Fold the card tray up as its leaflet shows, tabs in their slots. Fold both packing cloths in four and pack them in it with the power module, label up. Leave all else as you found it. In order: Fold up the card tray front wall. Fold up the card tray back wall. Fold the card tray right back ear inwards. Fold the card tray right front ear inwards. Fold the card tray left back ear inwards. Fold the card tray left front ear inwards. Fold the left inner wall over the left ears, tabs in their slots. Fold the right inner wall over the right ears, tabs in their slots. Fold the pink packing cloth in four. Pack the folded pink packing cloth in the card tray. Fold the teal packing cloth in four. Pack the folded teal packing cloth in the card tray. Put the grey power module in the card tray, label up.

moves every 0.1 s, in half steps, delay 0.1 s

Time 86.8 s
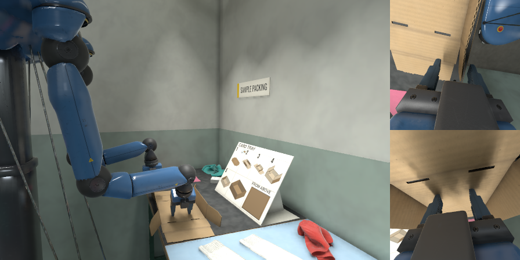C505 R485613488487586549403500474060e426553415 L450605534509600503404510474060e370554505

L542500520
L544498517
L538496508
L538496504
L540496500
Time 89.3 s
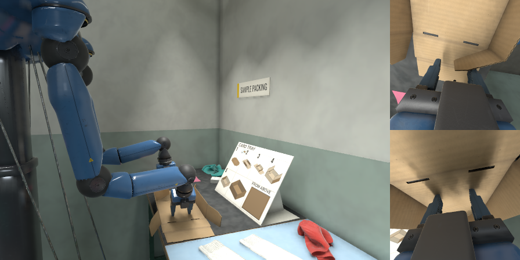C505 R485613488487586549403500474060e426553415 L467604536509600503404510474060e386554511

L517498485
L532496471
L533496464
L525496462
L514498457
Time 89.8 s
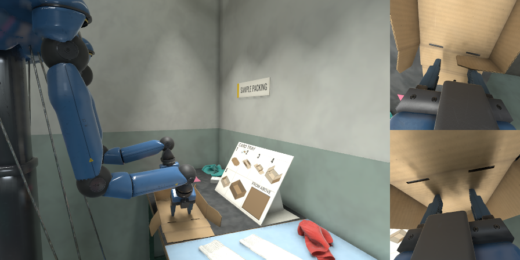C505 R485613488487586549403500474060e426553415 L472603528509600503404509474060e390553510

L507500454
L498502453
L490504453
L484506456
L481506461
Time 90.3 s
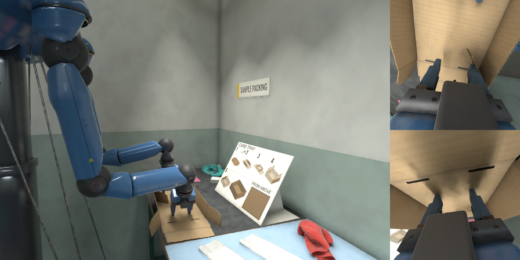C505 R485613488487586549403500474060e426553415 L471603516509600503404510474060e388553508

L487504477
hold
L502502501
L504502505
L516498523
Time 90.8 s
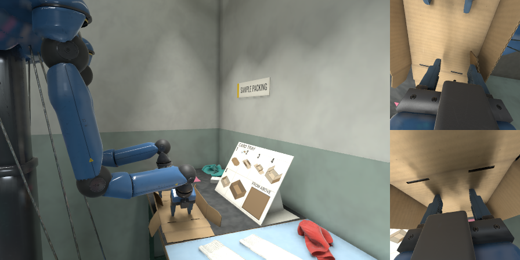C505 R485613488487586549403500474060e426553415 L469603512509600503404510474060e384554507

L528496545
L524496557
L512498561
L497500558
L488502550
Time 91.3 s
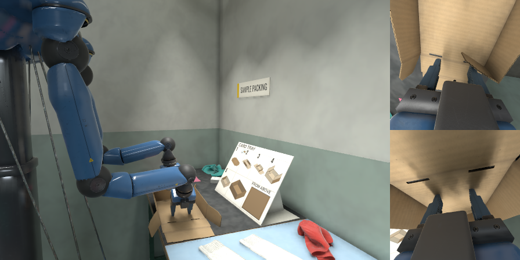C505 R485613488487586549403500474060e426553415 L473603527509600502404509474060e390553510

L492502531
hold
hold
hold
hold
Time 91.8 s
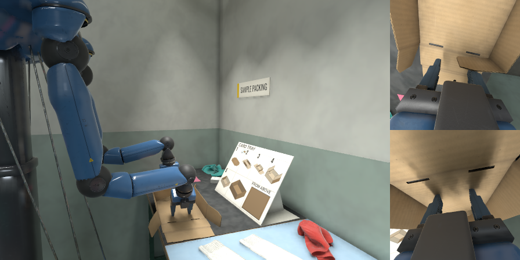C505 R485613488487586549403500474060e426553415 L471603531509600503404510474060e389553511

L497462508500502500460
L502430516500502500460
L535450523499500504460
L570488528498498506500
L585504530498500506500
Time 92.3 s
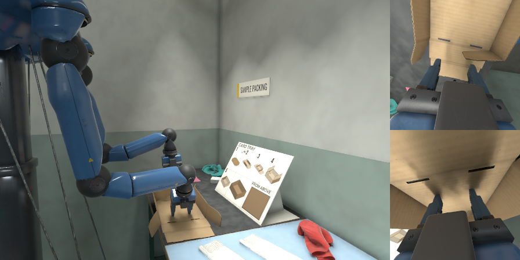C505 R485613488487586549403500474060e427553415 L476593534508600502404508475060e394552512

L588506530498500506500
L587504529498500506500
L584504529498500506500
L584504529498500506460
L580504527499500504461
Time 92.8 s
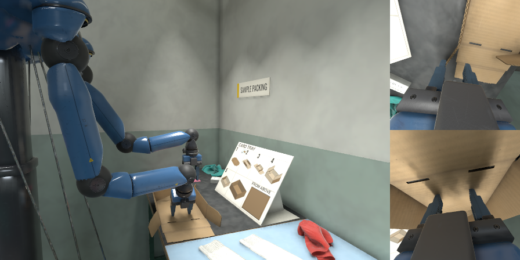C505 R485613488487586549403500474060e426553415 L501594543500600500403500475025e425538521

L549502516
L516500506500500500500
hold
hold
hold
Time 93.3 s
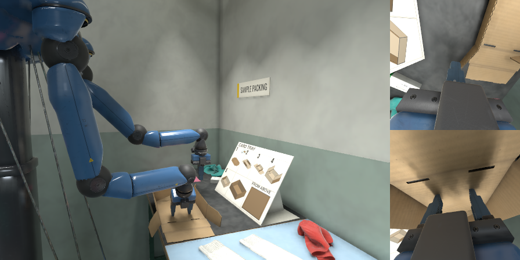C505 R485613488487586549403500474060e426553415 L508594545499600500403499475000e432532523

hold
L502524501
L502546501
L502554501
L499548502
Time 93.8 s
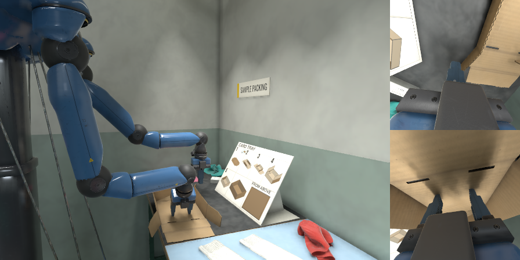C505 R485613488487586549403500474060e426553415 L508602545499600500403499475000e433531524

L481530507
L463510512
L450502510
L446500505
L452502500
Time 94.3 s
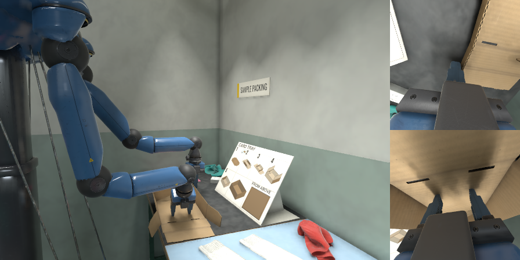C505 R485613488487586549403500474060e426553415 L497605547500600500403500475000e422539522

L460502495
L464502488
L466500482
L467498473
L472498467
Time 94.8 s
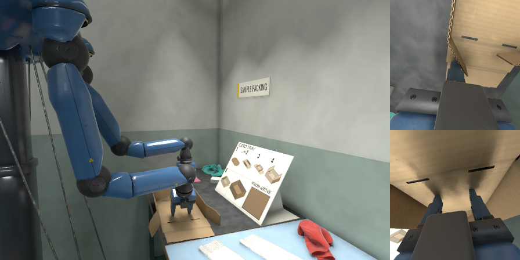C505 R485613488487586549403500474060e426553415 L488605544500600500403500475000e413545520

L481498461
L488498456
L497498455
L504498455
L512498457
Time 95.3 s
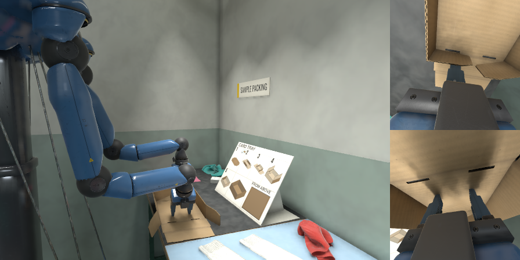C505 R485613488487586549403500474060e426553415 L483604531499600500403499475000e406548514

L519498460
L528500461
L533504464
L536506471
L536504478
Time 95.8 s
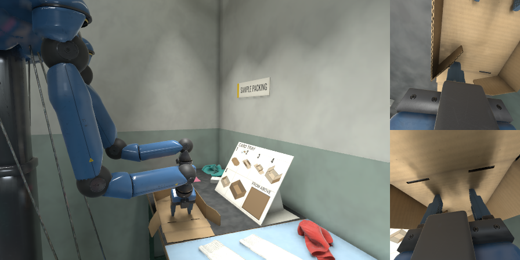C505 R485613488487586549403500474060e426553415 L490604521499600500403499475000e410547512

L525502488
L509502497
hold
L497500505
L480500516
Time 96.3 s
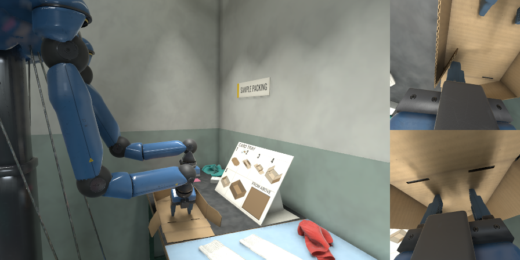C505 R485613488487586549403500474060e426553415 L493605519499600500403499475000e415545511

L461498529
L457498539
L466500547
L480502552
L491496549500500500500
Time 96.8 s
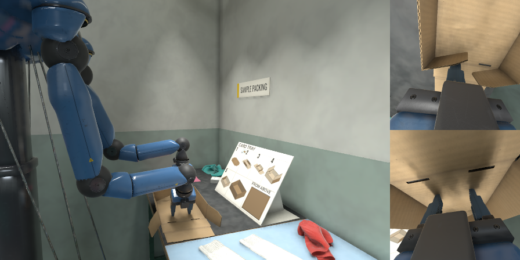C505 R485613488487586549403500474060e427553415 L484604530499600500403499475000e406548514

L497462537503500492500
L499432523506500484500
L499450512503500488500
L501482503
L503500499
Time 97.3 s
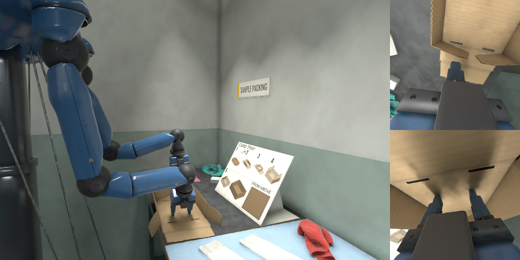C505 R485613488487586549403500474060e427553415 L483593536508600502404508475000e403550515

hold
hold
hold
R503476495491492492480 L499500476493500500517
R506442487483484486470 L494500451484500502535
R506440480483478482500 L491498441482502502500
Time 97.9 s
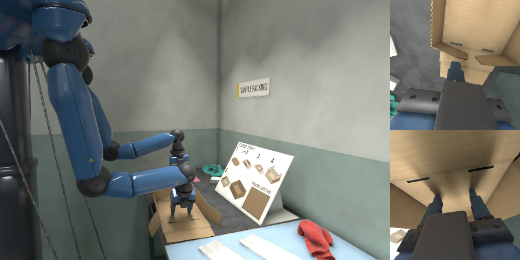C505 R485611487488588546404501472060e426554415 L483594533508600500404507475000e402550514

R501462474486476481468 L489498440483502501540
R500474471488474482500 L489498440483500501540
R503474471489474483487 L489498440482500502540
R503474471488476482500 L491498441482502502535
R503476471488476482490 L493502445483502501500
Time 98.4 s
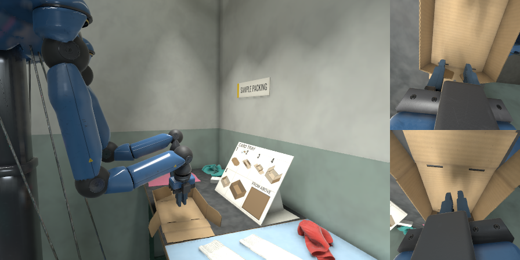C505 R486598479496595531416513448010e424554414 L480593515506598481403501475056e399551512

R504476472488474482500 L496518466490500501500
R502476472488474482500 L498536489
R484486473489472488500 L498544499
R468496476491468492500 L499544502498500499500
R462500477493466493500 L499544502
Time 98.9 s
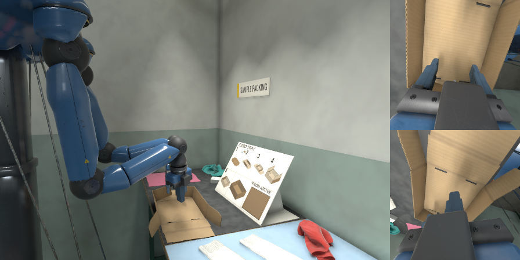C505 R484593471503598520434517427000e420554411 L479601509505597475403499475070e397551511

R462502477491468492500 L500544500
R462502477490468493500 L500544500
R462502477492466494500 L500540500
R461500479493466493500 L500528500
R462500477491468492500 L500516500
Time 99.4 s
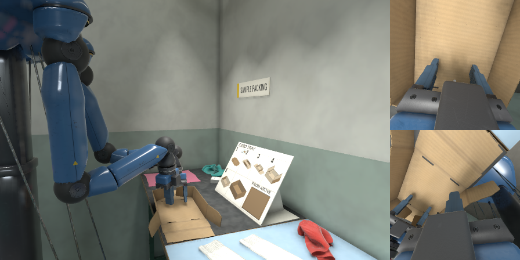C505 R475593466504599515460515410000e414555406 L479612509505597474403499475070e397551511

R462500477490468493500 L500512500
R462502477492466494500 L499516502
R466502480493466493500 L497516501
R467502481491468492500
R467500481490468493500
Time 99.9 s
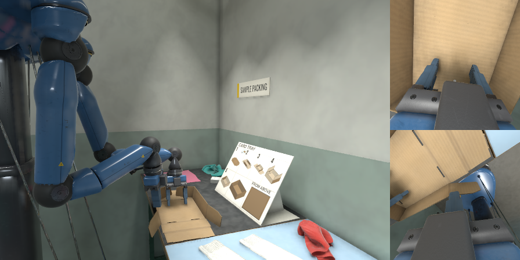C505 R463593459509599508495509401000e405553396 L479613509506597475403500475069e397551511

R466500480492466494500
R464500478492466494500
R469500482492470494500
R482500491495482497500
hold
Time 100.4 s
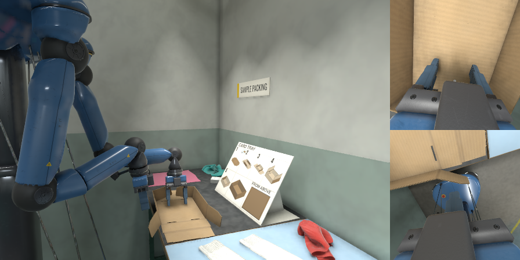C505 R453593453513599504525500403000e401551387 L479613509506597475403500475069e397551511

R502502501
hold
hold
R502500501500500500500
R502514501
R503540502
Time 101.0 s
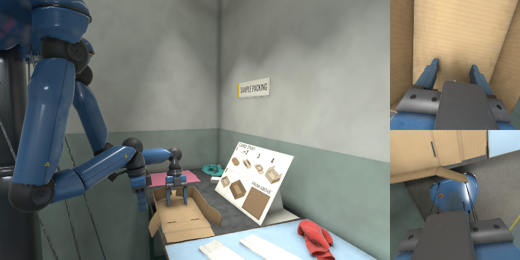C505 R453593453514599504526500403000e401551387 L479613509506597475403500475069e397551511

R503556502
R502560501
R514546497
R535518490
R554498488
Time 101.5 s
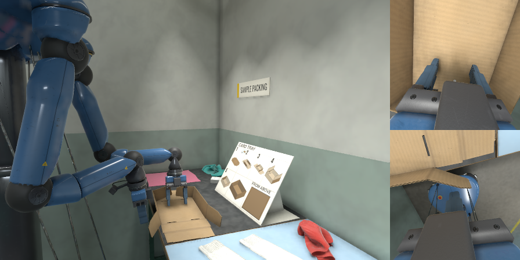C505 R454607452513599503526500403000e399551386 L479613509506597475403500475069e397551511

R559494491
R555494496
R551492503
R548492510
R544496517
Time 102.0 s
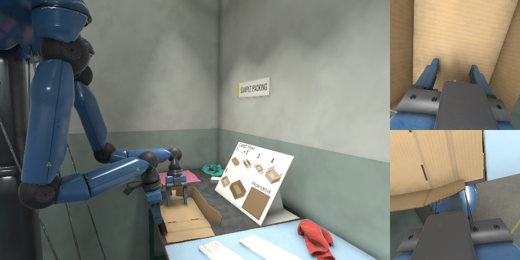C505 R469605451513599504526500403000e403553397 L479613509506597475403500475069e397551511

R541498525
R537498532
R530496542
R521494548
R513494549
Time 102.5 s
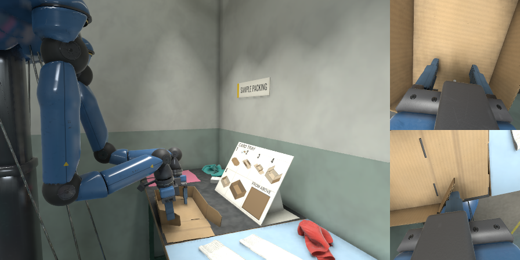C505 R479604459513599503526500403000e413555405 L479613509506597475403500475069e397551511

R503498550
R493500546
R488502540
R482502538
R476504537
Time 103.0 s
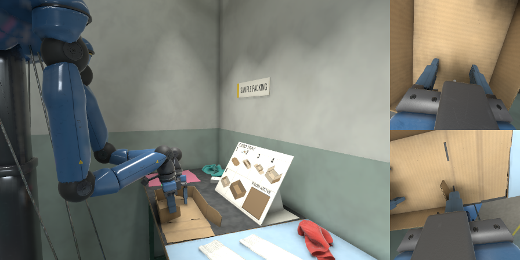C505 R477604471514599503525500403000e417554410 L479613509506597475403500475069e397551511

R471504533
R468504529
R475502519
R490502508
R499502502
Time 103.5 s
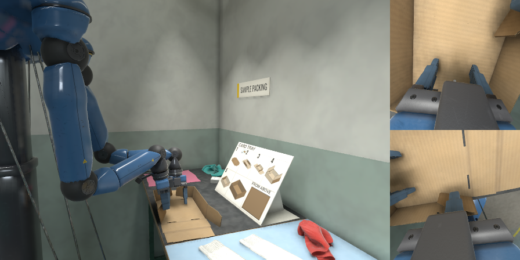C505 R470604478514599503525500403000e417554411 L479613509506597475403500475069e397551511

R502502501
R512500493
R531496482
R540496469
R535496461
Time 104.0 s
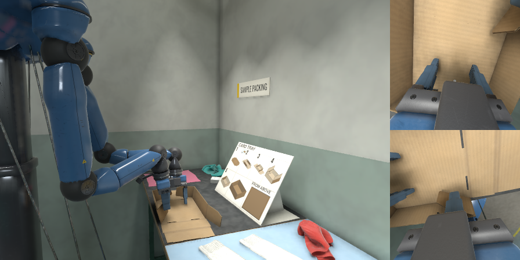C505 R474603475514599504526500403000e417554410 L479613509506597475403500475069e397551511

R525496454
R517498453
R509500465
R503500485
hold
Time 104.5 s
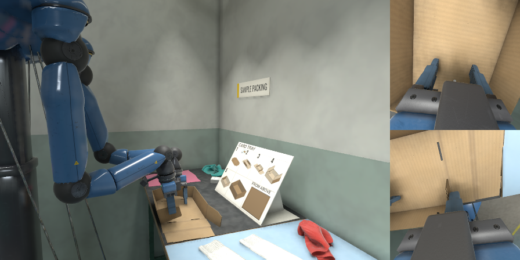C505 R478603464513599504526500403000e414555406 L479613509506597475403500475069e397551511

hold
R503502502
hold
hold
R505502503
hold
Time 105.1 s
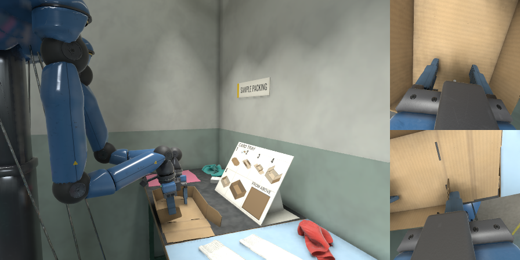C505 R478603464514599504526500403000e414555407 L479613509506597475403500475069e397551511

R506502502
hold
R502502501
R502500501
R507472497
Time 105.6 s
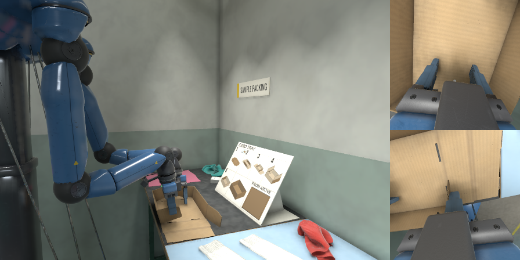C505 R479603464514599504526500403000e415555407 L479613509506597475403500475069e397551511

R517434492
R544442495498500503500
R573480505497500508500
R589502514497500508500
R594506514497500508500
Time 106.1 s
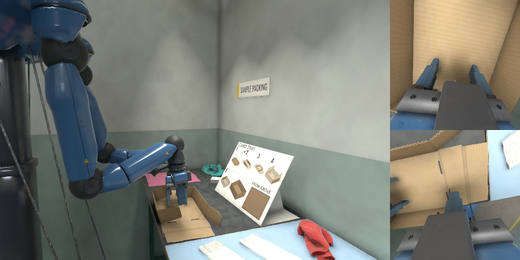C505 R493593464510600503526500403000e426553416 L479613509506597475403500475069e397551511

R594504514496500509500
R594504514499500509500
R593504516499500509500
R591506515497500508500
R583508519
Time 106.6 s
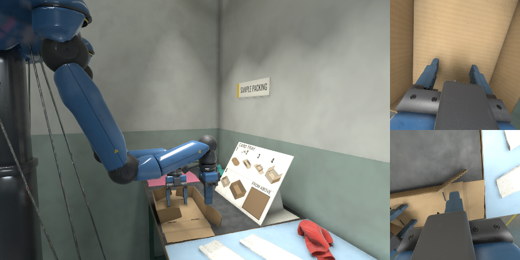C505 R518594468500600500526500403000e450545428 L479613509506597475403500475069e397551511

R570514525499500502500
R544512520
R517506511
hold
hold
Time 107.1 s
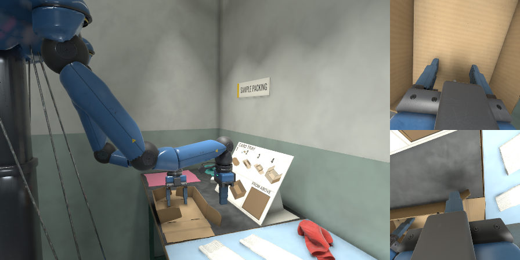C505 R528596472499600500526500403000e459539432 L479613509506597475403500475069e397551511

hold
hold
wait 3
R502522501
R502542501
R502546501
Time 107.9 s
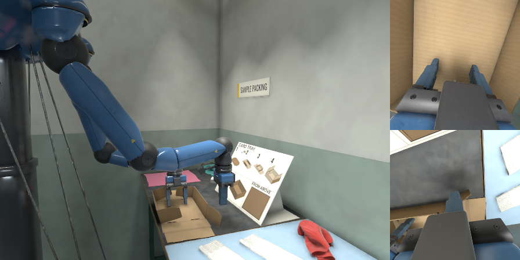C505 R528598472500600500526500403000e459539432 L479613509506597475403500475069e397551511

R498542499
R484524484
R468504469
R462498467
R459500471
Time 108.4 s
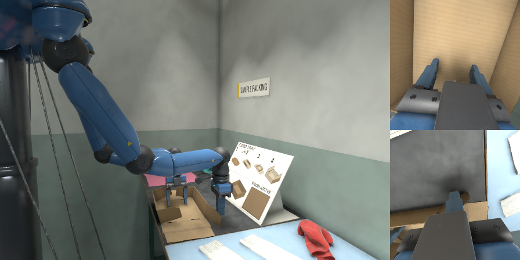C505 R523606467500600500526500403000e452544428 L479613509506597475403500475069e397551511

R459502478
R461502483
R459500492
R457500500
R456500512
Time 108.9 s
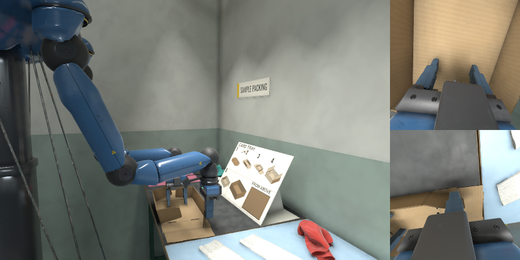C505 R512605462500600500526500403000e443549423 L479613509506597475403500475069e397551511

R456500519
R461498529
R468496537
R475496541
R483498544
